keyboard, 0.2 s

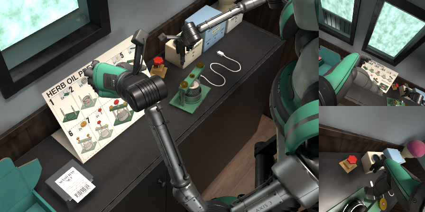R 91 1009 1166, 0 100 -1, -8 1 100, 55, tips 15 12 124, 24 82 125, 6 82 125, -10 41 66, -22 40 58. L -98 605 662, 15 55 82, 99 -6 -14, 96, tips 15 12 123, 21 -106 124, 4 -106 125, -13 -107 122, -28 -104 102. Base. Camera 1150, 0 75 66, 100 0 0

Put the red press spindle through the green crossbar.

R> a20 f5 w10 q8 little 0 0 1
